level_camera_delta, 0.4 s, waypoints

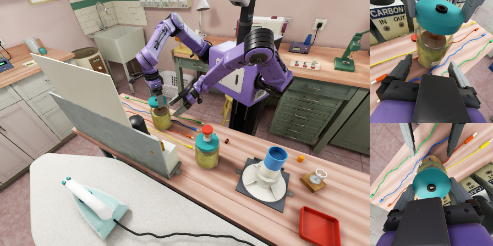R -177 483 682, 0 100 0, 49 0 -87, 90. L -105 564 706, -82 51 -26, -30 0 95, 94. Camera 1508, -5 69 72, 100 8 0

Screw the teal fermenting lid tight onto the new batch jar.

R500502500500500500490 L473515492497497511500
